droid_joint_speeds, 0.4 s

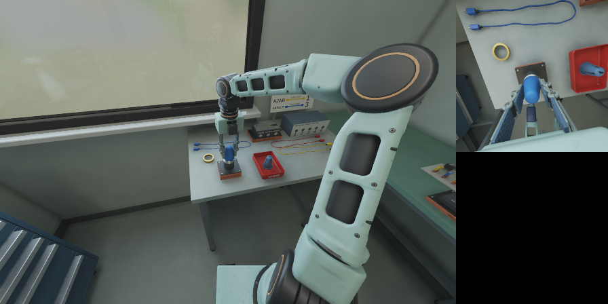R joints 33 37 70 98 -37 72 -151, 490 132 988, 0 0 -100, 28 -96 0, 39. Torso joints 296. Camera 2 135 1438, 74 0 -68, 0 -100 0

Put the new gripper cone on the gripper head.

[0.01, -0.01, 0.01, 0.01, 0.00, 0.00, 0.00, 0.52, 0.000]
